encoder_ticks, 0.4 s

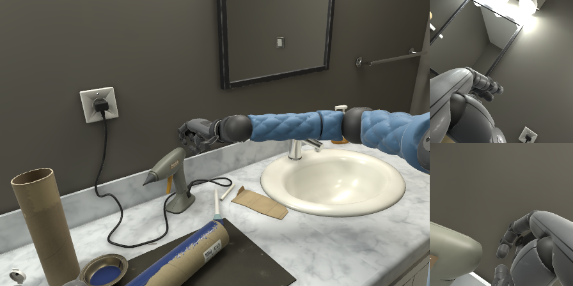R joints 40 76 -34 97 12 -52 78, 602 -611 165, 50 -29 -82, 63 -52 57, 0, tips 17 34 108, 25 58 109, 6 44 75, -13 40 66. L joints 40 25 -7 127 67 -47 62, 489 102 402, 8 -100 -3, -90 -6 -43, 96, tips 17 13 122, 29 -106 124, 6 -107 125, -18 -107 121. Torso joints 344. Camera 325 196 515, 22 -90 -37, -98 -21 -5
2499,2911,1656,3148,2189,1451,2934,0,17,34,108,25,58,109,6,44,75,-13,40,66,2503,2331,1972,3496,2812,1514,2752,96,17,13,122,29,-106,124,6,-107,125,-18,-107,121,344

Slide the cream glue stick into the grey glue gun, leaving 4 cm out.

2495,2944,1658,3168,2251,1440,2911,9,17,28,108,26,64,109,6,44,74,-13,40,66,2502,2331,1973,3497,2812,1514,2752,96,17,13,122,29,-106,124,6,-107,125,-18,-107,121,344
